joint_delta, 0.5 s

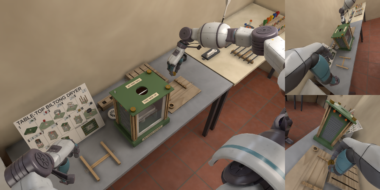R joints 83 43 -97 57 130 -66 -91, 755 -336 146, -1 -1 -100, 0 100 -1, 10, tips 21 36 153, 24 77 155, 9 55 79. L joints 55 105 -50 114 122 -54 -41, 458 520 440, 0 0 -100, -70 71 0, 77, tips 21 -9 154, 30 -106 155, 6 -107 154. Torso joints 564. Base. Camera 11 572 1241, 50 -43 -75, -65 -76 0

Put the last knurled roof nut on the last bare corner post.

R548370503398499471558490t501507499i501493498m500500500 L501502499501502502498500t500500500i500500500m500500500 B500500500
